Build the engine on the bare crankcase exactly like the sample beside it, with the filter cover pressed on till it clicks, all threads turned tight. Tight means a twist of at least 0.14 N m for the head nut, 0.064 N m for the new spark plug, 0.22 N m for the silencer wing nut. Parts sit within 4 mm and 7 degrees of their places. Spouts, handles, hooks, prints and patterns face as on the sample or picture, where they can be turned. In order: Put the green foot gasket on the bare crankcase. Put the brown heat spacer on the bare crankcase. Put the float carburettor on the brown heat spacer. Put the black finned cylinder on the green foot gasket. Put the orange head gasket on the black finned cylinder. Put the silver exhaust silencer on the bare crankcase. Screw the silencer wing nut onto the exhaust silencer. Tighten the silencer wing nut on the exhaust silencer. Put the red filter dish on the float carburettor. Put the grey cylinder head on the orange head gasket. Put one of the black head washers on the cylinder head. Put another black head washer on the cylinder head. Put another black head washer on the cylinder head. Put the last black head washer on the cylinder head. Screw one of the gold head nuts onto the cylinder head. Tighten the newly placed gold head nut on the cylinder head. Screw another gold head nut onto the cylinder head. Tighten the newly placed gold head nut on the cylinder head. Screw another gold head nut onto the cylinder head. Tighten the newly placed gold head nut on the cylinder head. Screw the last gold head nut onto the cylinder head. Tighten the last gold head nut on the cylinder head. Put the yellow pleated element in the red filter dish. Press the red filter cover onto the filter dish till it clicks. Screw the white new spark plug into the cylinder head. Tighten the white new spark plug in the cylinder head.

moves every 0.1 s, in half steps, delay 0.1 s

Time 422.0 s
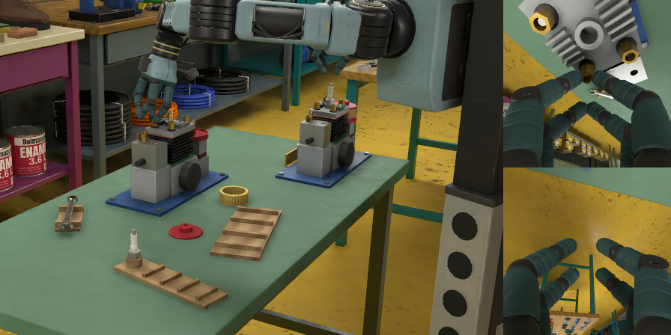C519 R556609788507596529402500522019t519482631i519517631m481517631r481483631e629552769 L445617677474596486548500412008t519512630i519488631m481494628r481507628e485553613

hold
hold
L503494498500494500500t500496499i500507498m500503499r500498499
L503492498500482500500t500501500i500501500m500499500r500499500
L505488494500442500500t500502500i500498500m500498500r500502500
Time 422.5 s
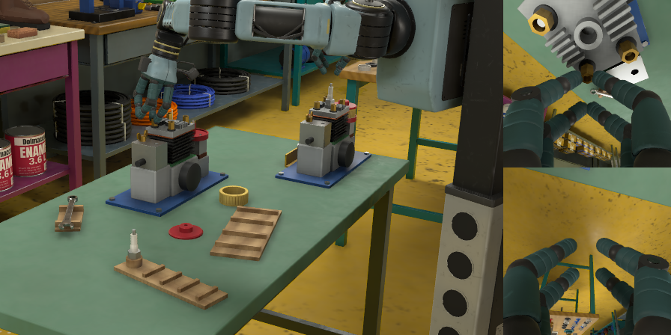C519 R556609788507596529402500522019t519482631i519517631m481517631r481483631e629552769 L445617677474596486548500412008t519512630i519488631m481494628r481507628e485553613

L509488488500402500500t500503500i500497500m500497500r500503500e499492543
L513490488500372500500
L517494490498360501500i500497500m500496501r500503501
L520496493498356501500t500501500m500494502r500505502
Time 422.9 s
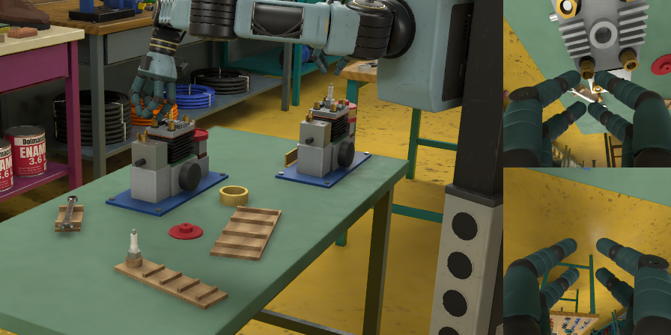C519 R556609788507596529402500522019t519482631i519517631m481517631r481483631e629552769 L446616675484596477582500442014t519515631i519485631m481491628r481509628e485552618

L520498497498356501500t500501500m500494502r500506502
L521500502500356500500t500501500i500499500m500494502r500506502
L521498505500356500500
L518500507500356500500t500501500r500503501
